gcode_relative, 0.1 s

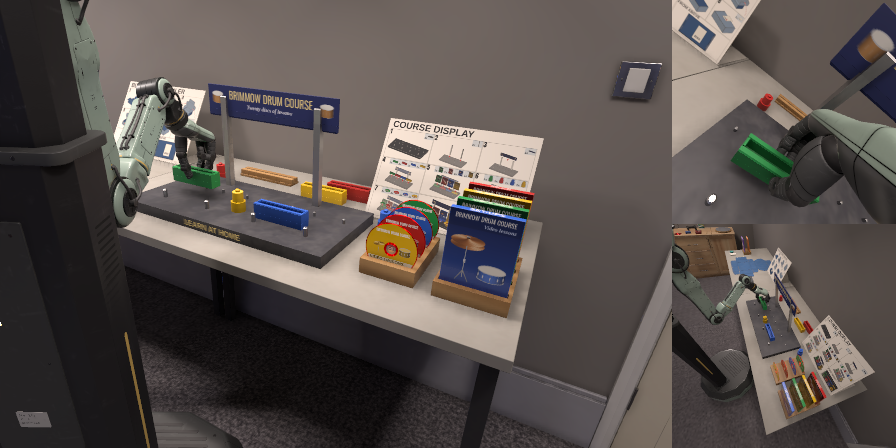R 549 -58 98, 0 -1 -100, 87 -49 0, 31, tips 20 29 148, 31 78 150, 8 79 150, -14 49 72. Base. Camera -652 -425 485, 91 -4 -41, -2 -100 4

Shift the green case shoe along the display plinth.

G91 G1 X18.3 Y7.5 Z-2.9 A0.0 B0.0 C0.0 S16.1
M100 (ring) 0.0 0.8 -1.9
